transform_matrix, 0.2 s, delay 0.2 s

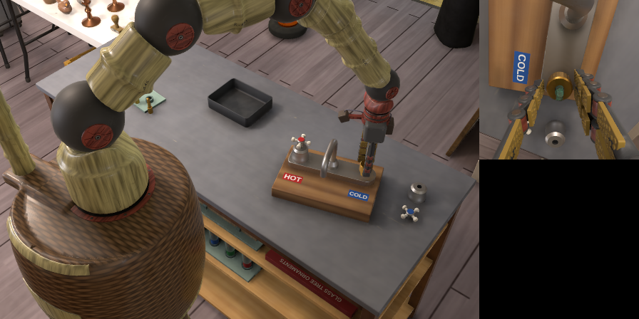R 615 -350 103, 0 0 -100, 91 41 0, 43. Base. Camera -399 -636 1178, 57 40 -72, 54 -84 -4
matrix: -0.412 0.911 0.002 0.615 0.911 0.412 -0.001 -0.350 -0.002 0.002 -1.000 0.103; gripper: 0.043
base: 0.000 0.000 0.000

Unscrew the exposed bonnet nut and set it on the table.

matrix: 0.489 0.872 -0.001 0.615 0.872 -0.489 0.000 -0.349 -0.001 -0.001 -1.000 0.103
